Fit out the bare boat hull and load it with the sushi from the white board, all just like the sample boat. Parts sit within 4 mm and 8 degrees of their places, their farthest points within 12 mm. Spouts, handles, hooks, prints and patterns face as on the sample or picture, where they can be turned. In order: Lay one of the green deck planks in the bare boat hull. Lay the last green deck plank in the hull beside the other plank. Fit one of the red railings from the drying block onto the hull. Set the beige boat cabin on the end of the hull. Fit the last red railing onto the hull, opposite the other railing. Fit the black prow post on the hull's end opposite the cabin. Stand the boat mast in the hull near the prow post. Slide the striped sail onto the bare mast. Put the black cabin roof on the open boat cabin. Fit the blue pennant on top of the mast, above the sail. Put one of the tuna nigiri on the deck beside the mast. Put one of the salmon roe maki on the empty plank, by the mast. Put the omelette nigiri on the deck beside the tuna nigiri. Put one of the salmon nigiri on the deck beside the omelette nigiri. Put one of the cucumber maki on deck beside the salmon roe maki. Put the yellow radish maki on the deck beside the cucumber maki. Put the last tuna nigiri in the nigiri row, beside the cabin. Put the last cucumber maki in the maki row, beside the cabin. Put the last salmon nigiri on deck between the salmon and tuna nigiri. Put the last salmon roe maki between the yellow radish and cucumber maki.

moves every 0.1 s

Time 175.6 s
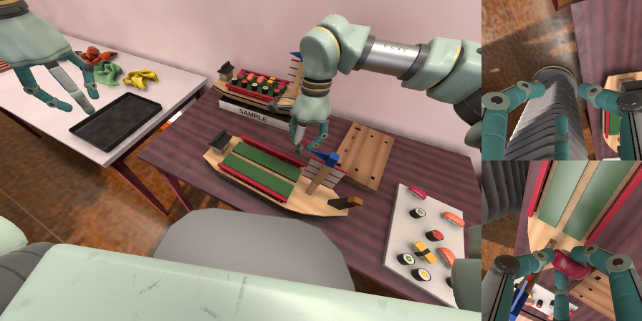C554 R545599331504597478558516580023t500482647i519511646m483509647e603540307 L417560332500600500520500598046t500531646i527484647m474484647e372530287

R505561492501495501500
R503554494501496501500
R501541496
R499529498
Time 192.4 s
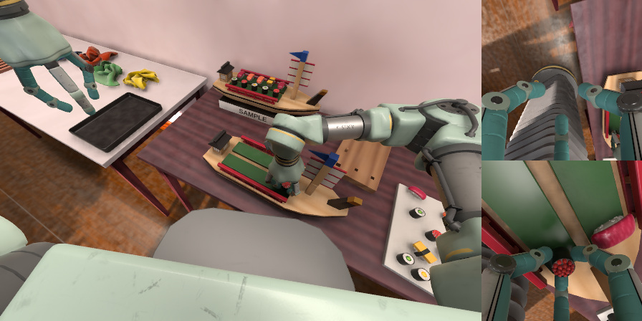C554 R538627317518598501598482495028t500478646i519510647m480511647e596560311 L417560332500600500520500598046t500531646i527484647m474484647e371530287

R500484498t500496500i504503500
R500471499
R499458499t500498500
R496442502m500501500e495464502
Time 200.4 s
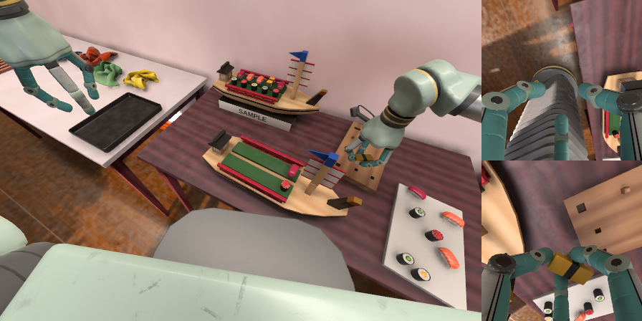C554 R591610333501600500600499505025t500480646i518510646m482510647e635549275 L417560332500600500520500598046t500531646i527484647m474484647e371530287

R427473521500459500500
R426474514500461500500
R425476507500463500500i496498498m506499498
R426482502500465500500
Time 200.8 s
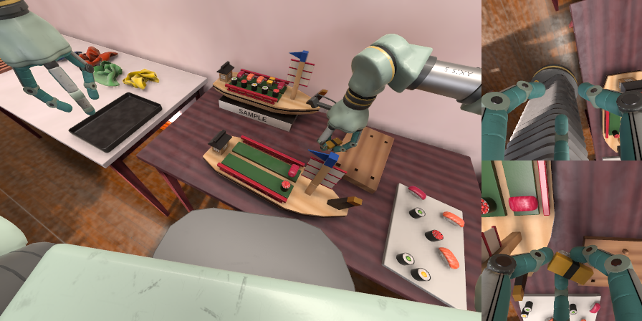C554 R567602338501600500588499547025t500480646i518510646m482510647e622543291 L417560332500600500520500598046t500531646i527484647m474484647e371530287

R430497499500467501500
R435514496500470501500
R442530495500473501500
R448538494500477501500
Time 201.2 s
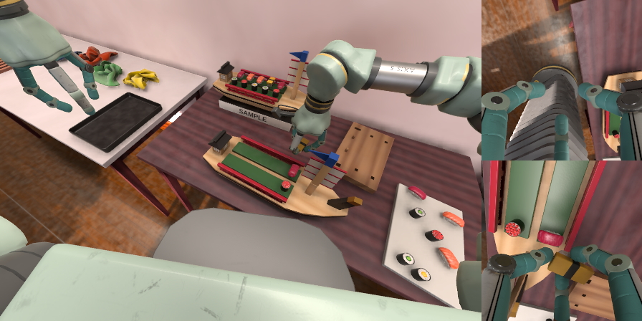C554 R545607338501600500567499574025t500480646i518510646m483510647e608542303 L417560332500600500520500598046t500531646i527484647m474484647e371530287

R459538494500482500500
R469534495500486500500
R480526496500491500500
R488518497500494501500
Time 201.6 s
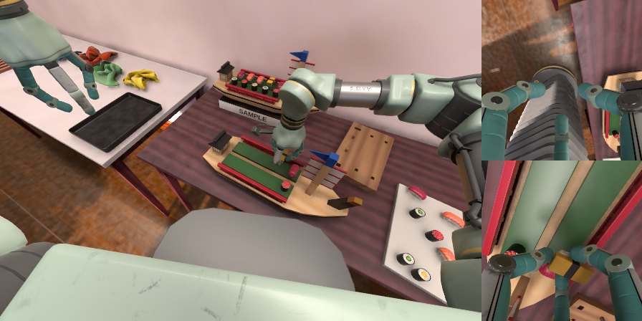C554 R535618337501600500555500584025t500480646i518510646m483510647e599549309 L417560331500600500520500598046t500531646i527484647m474484647e371530286

R494510498
hold
hold
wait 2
Ri495499499m504497498
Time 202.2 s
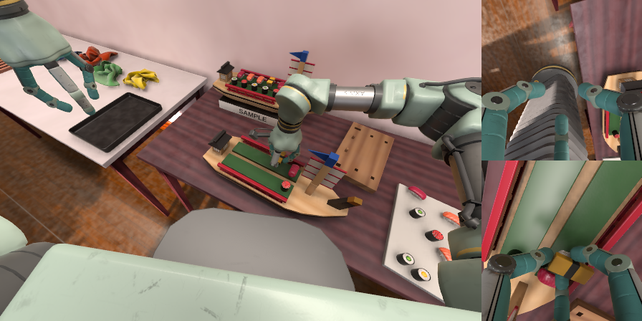C554 R534620337500600500553500585025t500480646i518510646m483510647e598551310 L417560331500600500520500598046t500531646i527484647m474484647e371530287

R501499498
R502499498
hold
hold
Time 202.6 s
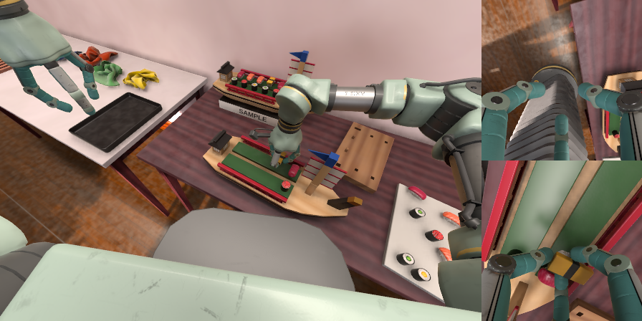C554 R534620336500600500553500585025t500480646i518510647m482510647e598551310 L417560331500600500520500598046t500531646i527484647m474484647e371530287

hold
R502502499
R502506498501500500500t500501500i496499499m504499499
R503511498
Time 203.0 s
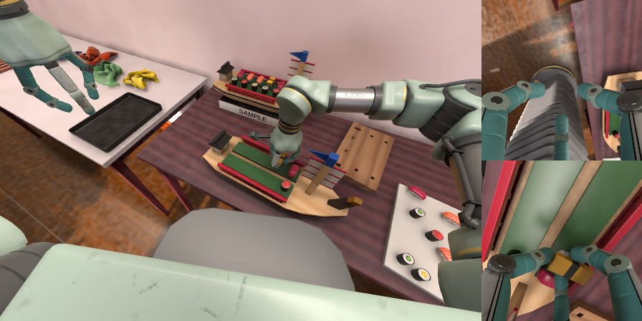C554 R534621336500600500553500585025t500479646i518510647m482510647e599552310 L417560331500600500520500598046t500531646i527484647m474484647e371530287

R502513498i497499499
R502513499501500500500
R502512499t500501500
R501509499
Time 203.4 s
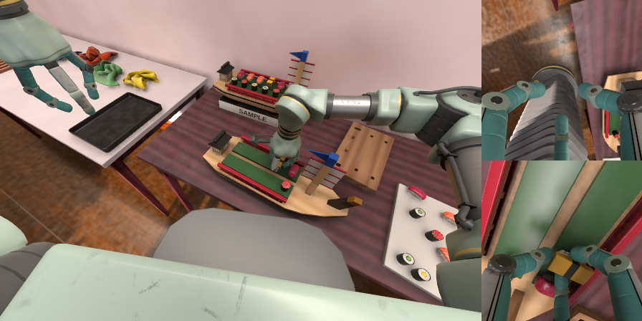C554 R534625336500600501553499585026t500479646i518510647m482510647e599554310 L417560331500600500520500598046t500531646i527484647m474484647e371530287

R501506499
hold
Rm504499499
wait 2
Ri499499499m502500499
R501498498t500499500i499500500m500500499
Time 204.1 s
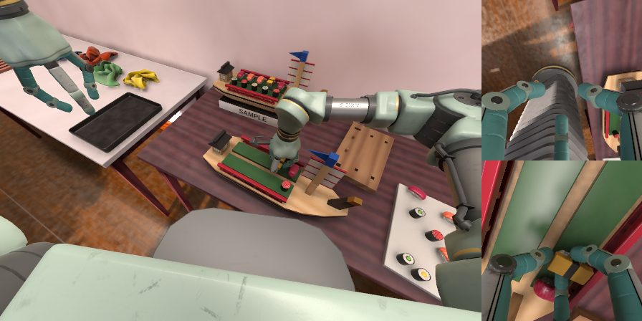C554 R534627336501600501553499585026t500479646i518510647m482510647e599555310 L417560331500600500520500598046t500531646i527484647m474484647e371530287

R501497498t500498500i501501500m499501500
R501496499t500497500i502502500m498501500
R501491499t500496500i503502500m497502500
R501484499t500498500
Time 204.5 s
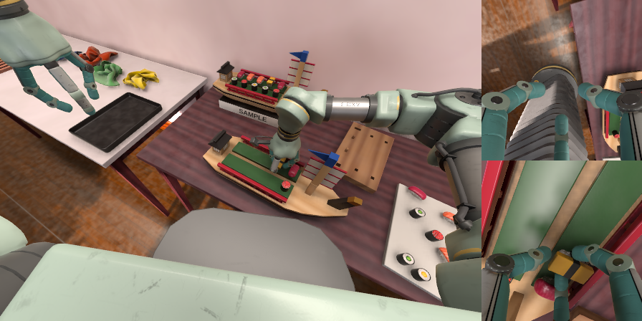C554 R534626336500600501553499585031t500476647i520512647m480511647e599555310 L417560331500600500520500598046t500531646i527484647m474484647e371530287

R502470499500501500500i502501500
R505457499500502500500
R515442499500506500500
R525433498500509499500
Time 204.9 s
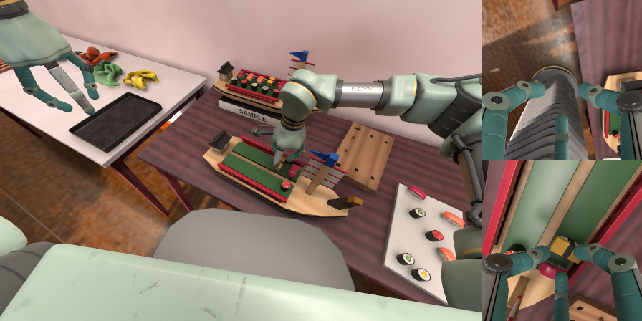C554 R535617336501600501554499584034t500475647i522512647m478512647e600547309 L417560331500600500520500598046t500531646i527484647m474484647e371530286

R535430498499513499500
R540433497499515499500i499500500e524461477
R543446497499517499500e525471476
R547462497498518499500e526482476
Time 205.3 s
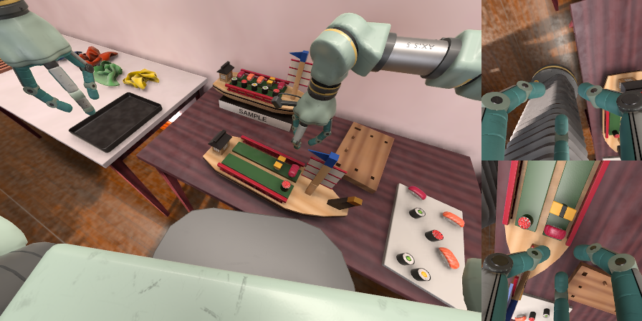C554 R546595336502600500566499575034t500475647i522513647m478512647e609533301 L417560331500600500520500598046t500531646i527484647m474484647e371530287

R556483497498521499500
R566501496498525499500
R575514494498529498500
R579521492497530498500
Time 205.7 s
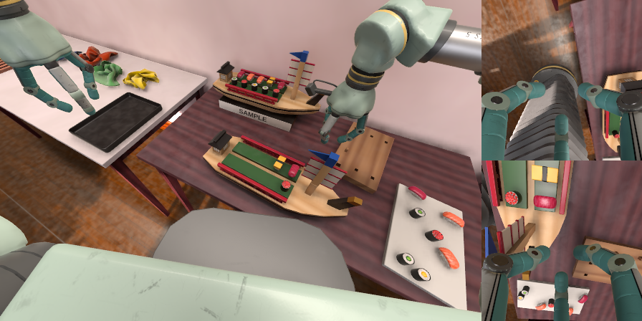C554 R568590335502600497585499553034t500475647i521512647m478512647e620533291 L417560332500600500520500598046t500531646i527484647m474484647e371530287

R580522489497531498500
R579523487497531499500
R578522484497532499500
R577523482497532499500
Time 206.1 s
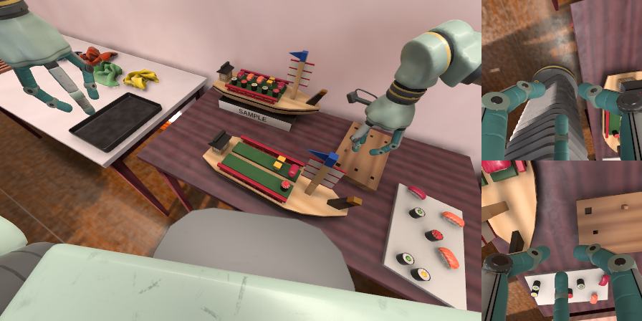C554 R593598332502600493598500521034t500475647i521512647m478512647e632539277 L417560332500600500520500598046t500531646i527484647m474484647e371530287

R577523479497532499500
R576523476497531500500
R576522473498531500500
R574522470498531500500
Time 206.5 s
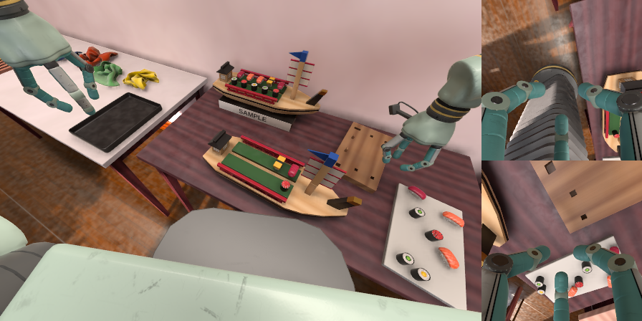C554 R615605326499599489599500489034t500475647i521512647m478512647e640544263 L417560332500600500520500598046t500531646i527484647m474484647e371530287

R573523467497531500500
R572523465497531501500
R571522463498531501500
R570522461498531501500
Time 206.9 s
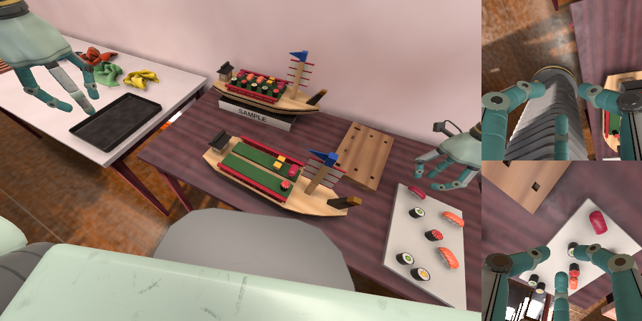C554 R642614314493599488587500451034t500475647i521512647m478512647e645549250 L417560332500600500520500598046t500531646i527484647m474484647e371530287

R567521461498530501500
R562522462498528501500
R552523468499523501500
R540524475499518501500
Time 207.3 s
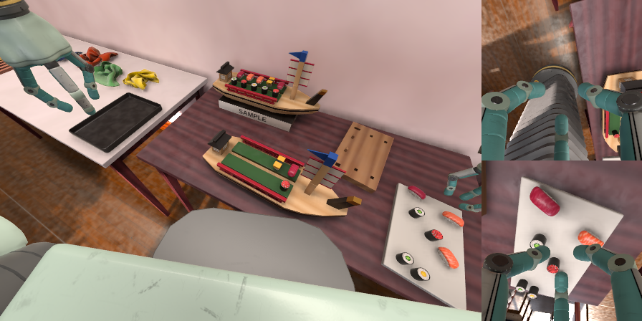C554 R660621303488599488569500428034t500475647i521512647m478512647e646553243 L417560332500600500520500598046t500531646i527484647m474484647e371530287

R526521483500511500500
R515516490500507500500
R506509495
hold
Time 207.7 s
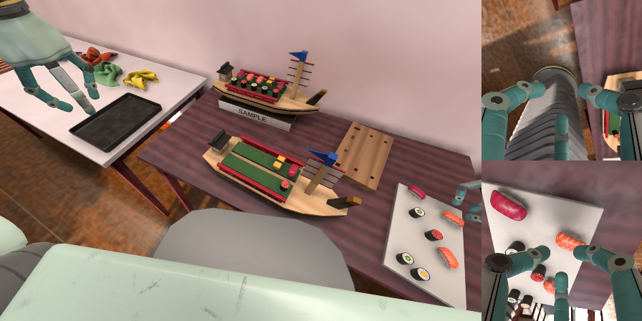C554 R669628298485598490559500419034t500475647i521512647m478512647e646555242 L417560332500600500520500598046t500531646i527484647m474484647e371530287

hold
hold
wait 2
R498498499
hold
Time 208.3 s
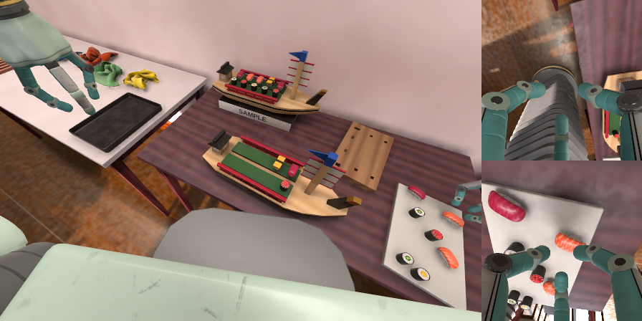C554 R670628297485598490558500419034t500475647i521512647m478512647e646555242 L417560332500600500520500598046t500531646i527484647m474484647e371530287

hold
hold
R499503499500498500500t500497500i503501500m498502500
R498508499500496500500
R498515498499491500500
